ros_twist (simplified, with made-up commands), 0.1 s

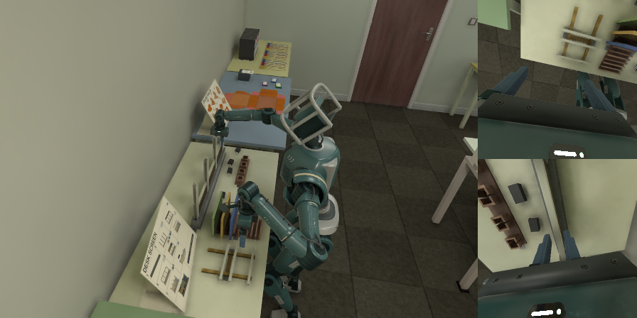R 555 -477 146, 0 0 -100, 100 0 0, 25. L 269 420 353, 0 0 -100, 0 -100 0, 110. Base. Camera 198 1313 1342, 10 -81 -58, -99 -16 5

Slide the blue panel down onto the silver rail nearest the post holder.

right_twist: {linear: {x: -0.054, y: 0.067, z: 0.186}, angular: {x: 0.00, y: 0.00, z: 0.00}}
right_gripper: {position: 0.028}
left_twist: {linear: {x: 0.000, y: 0.000, z: 0.000}, angular: {x: 0.00, y: 0.00, z: 0.00}}
left_gripper: {position: 0.110}
cmd_vel: {linear: {x: 0.000, y: 0.000}, angular: {z: 0.00}}
